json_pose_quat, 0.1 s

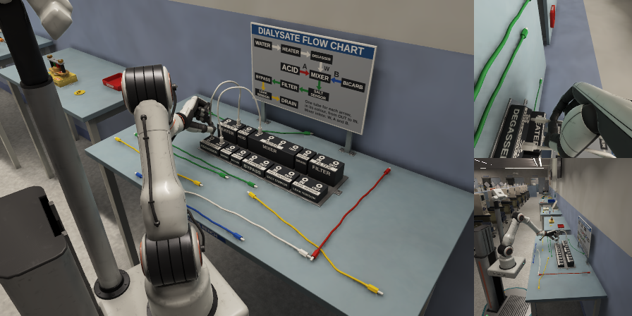R 515 575 97, 85 -12 -52, 26 95 20, 0, tips 26 56 155, 27 74 157, 10 64 89, -14 61 79, -31 59 72. Base. Camera -116 -552 836, 44 69 -57, 82 -57 -5
{"arm": {"position": [0.515, 0.575, 0.097], "rotation": [0.491, 0.164, 0.855, 0.022], "gripper": 0.000, "thumb": [0.026, 0.056, 0.155], "index": [0.027, 0.074, 0.157], "middle": [0.010, 0.064, 0.089], "ring": [-0.014, 0.061, 0.079], "little": [-0.031, 0.059, 0.072]}, "base": [0.000, 0.000, 0.000]}

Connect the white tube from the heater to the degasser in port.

{"arm": {"position": [0.514, 0.575, 0.095], "rotation": [0.489, 0.167, 0.856, 0.026], "thumb": [0.027, 0.074, 0.145], "index": [0.030, 0.056, 0.146], "middle": [0.010, 0.063, 0.090], "little": [-0.030, 0.059, 0.072]}}
